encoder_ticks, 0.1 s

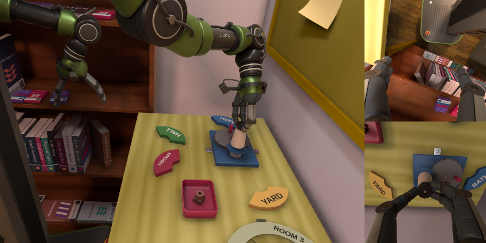R joints -26 29 52 -33 -102 -58, 567 -46 932, 1 1 -100, 12 99 2, 20, tips 0 -21 144, 12 17 145, -12 16 145. L joints 0 -46 121 0 -109 0, 107 221 913, 10 0 -100, -100 0 -10, 126, tips 0 75 145, 12 -74 147, -12 -74 147. Torso joints 815. Camera 174 -642 1339, 28 81 -51, 96 -28 7
1750,2382,2635,1673,885,1392,20,0,-21,144,12,17,145,-12,16,145,2051,1522,3421,2047,810,2044,126,0,75,145,12,-74,147,-12,-74,147,815

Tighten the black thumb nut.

1787,2477,2470,1868,778,1775,6,0,9,129,12,-6,134,-12,-6,135,2053,1522,3420,2046,810,2042,126,0,75,145,12,-74,147,-12,-74,147,815
